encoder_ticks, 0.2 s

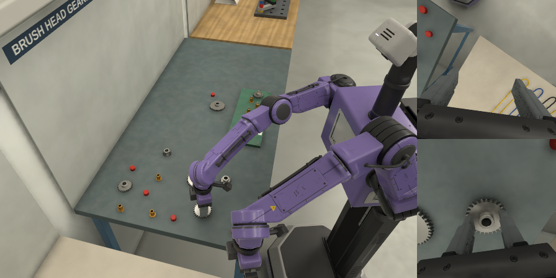R joints 99 -20 30 34 -8 -78 51, 611 44 24, 4 0 -100, -14 99 0, 44. L joints 155 2 -17 92 27 -75 6, 515 365 240, 0 0 -100, -7 100 0, 94. Torso joints 767. Base. Camera 618 713 1063, -4 -70 -71, -100 6 -1
3169,1821,2388,2439,1953,1165,2623,44,3811,2071,1852,3096,2357,1197,2115,94,767,0,0,2048

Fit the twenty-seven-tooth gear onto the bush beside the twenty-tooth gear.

3167,1820,2389,2434,1953,1160,2618,4,3810,2071,1852,3095,2357,1197,2115,94,767,0,0,2048
